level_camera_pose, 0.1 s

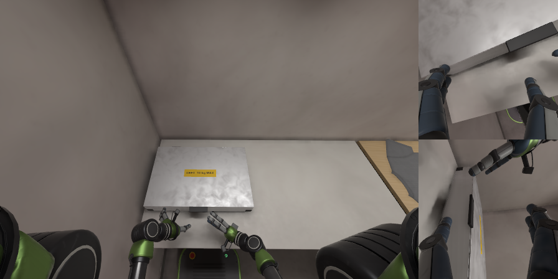R 7 864 165, -84 -7 53, 5 -100 -4, 126, tips 0 -75 145, 12 74 146, -12 74 146. L -167 863 166, 0 87 50, 88 24 -41, 126, tips 0 75 145, 12 -74 146, -12 -74 146. Base. Head 0 52. Camera 1003, 0 79 61, 100 0 0
R502716291416493553505400496126t500500500i500500500m500500500 L458716291500587550588524459126t500500500i500500500m500500500 B500500500 E500500

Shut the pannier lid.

R502716290416493553505400496126m500499500 L458715290500586551588524459126m500501500 B459500500
